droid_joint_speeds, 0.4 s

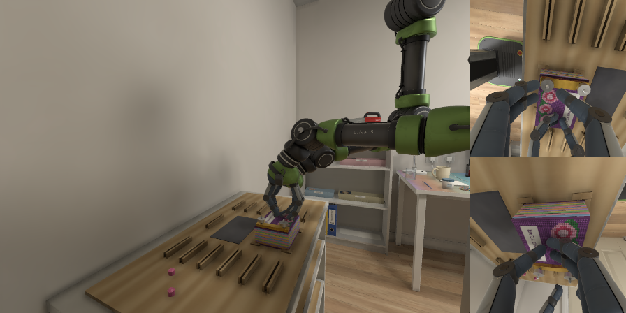R joints -35 -8 88 -27 -28 -118, 449 43 86, 19 39 -90, -98 4 -19, 2, tips 0 -11 145, 12 7 146, -12 10 146. L joints -19 -16 106 -17 -54 -153, 413 134 119, 0 0 -100, 100 4 0, 25, tips 0 22 146, 12 -21 147, -12 -21 146. Torso joints 806. Base. Camera 241 731 357, 48 -87 -11, -88 -48 -3

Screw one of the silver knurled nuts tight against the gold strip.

[0.00, 0.00, 0.00, 0.00, 0.00, 0.00, 0.90, 0.000, 0.000, 0.000, 0.000, 0.007, -0.001, 0.000, 0.000, 0.000, -0.19, 0.14, -0.16, -0.62, -0.60, 1.31, 0.80, 0.000, 0.000, 0.000, 0.000, 0.000, 0.000, 0.000, 0.000, 0.000, 0.000, 0.000, 0.000, 0.000]
